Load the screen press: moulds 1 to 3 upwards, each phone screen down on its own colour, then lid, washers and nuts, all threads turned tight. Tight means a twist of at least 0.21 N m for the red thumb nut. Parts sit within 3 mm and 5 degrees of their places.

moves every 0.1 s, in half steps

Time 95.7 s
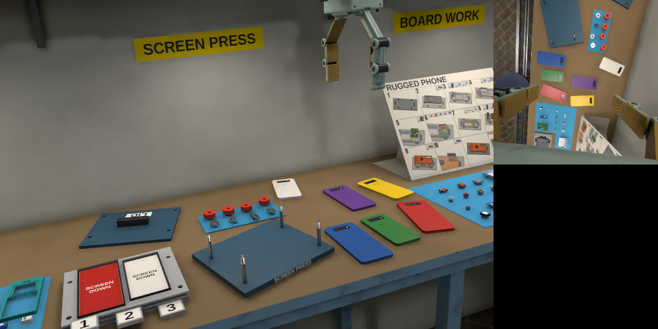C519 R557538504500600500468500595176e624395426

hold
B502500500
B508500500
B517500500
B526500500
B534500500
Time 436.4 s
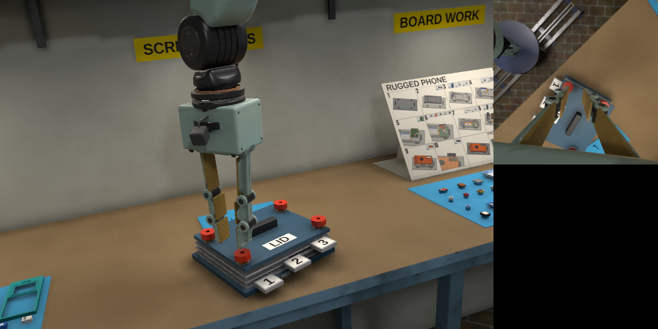C519 R483588430499600501412499547037e532413372

R517500480499414499500
R516500479499420499500
R513502482500428500500
R508504486500446500500
R506508492499466499500
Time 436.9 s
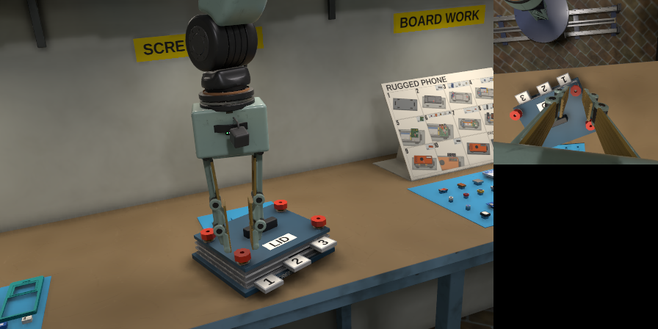C519 R487588425500600501401500487037e534411369

R503508497499484499500
R501506499
hold
R500502500500500500500
hold
hold
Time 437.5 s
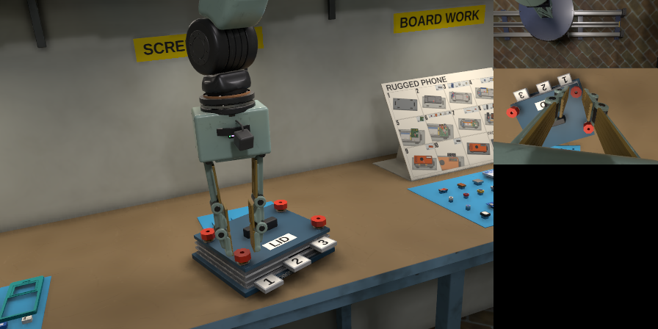C519 R487590425500600500402500482037e534411370

R500508500
R500516500
R500522500
R500518500
hold
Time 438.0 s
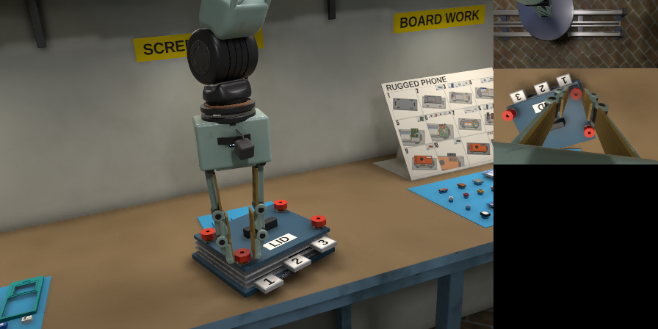C519 R487594425500600500402500482037e532413372

hold
R501498499500500500463
R500500500
hold
hold
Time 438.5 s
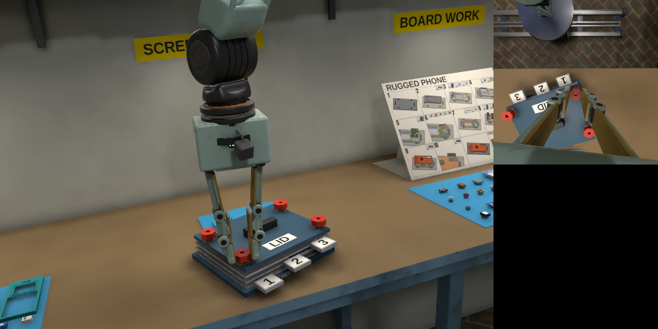C519 R487593425500600500402500482029e531413372

hold
hold
R503500500500506500500
R503500500500534500500
R503500500500566500500
R503500500500582500500
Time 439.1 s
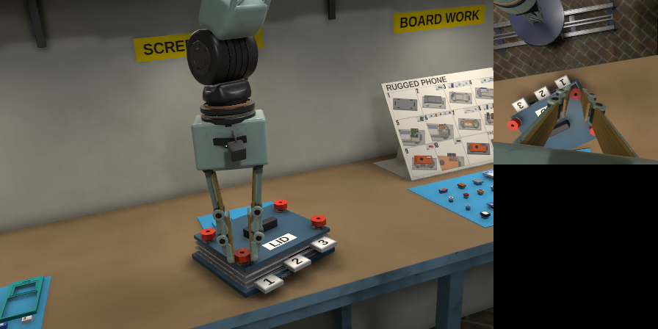C519 R487593425500600500400500505028e532413372

R503500500500586500500
R503500500500586500500
R503500500500588500500
R503500500500588500500
R503500500500586500500
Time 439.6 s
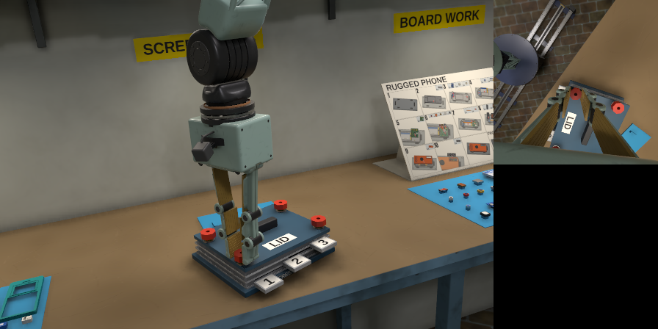C519 R487594425500600500432500573028e531413372

R503500500500586500500
R503500500500588500500
R503500500500588500500
R503500500500586500500
R503500500500586500500
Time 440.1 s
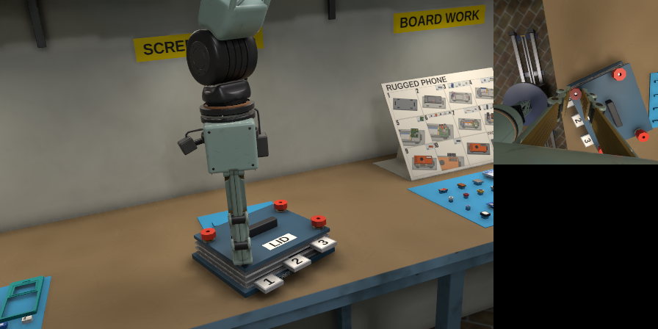C519 R487594425500600500502500600028e531413372

R503500500500588500500
R503500500500588500500
R503500500500586500500
R503500500500586500500
R503500500500588500500
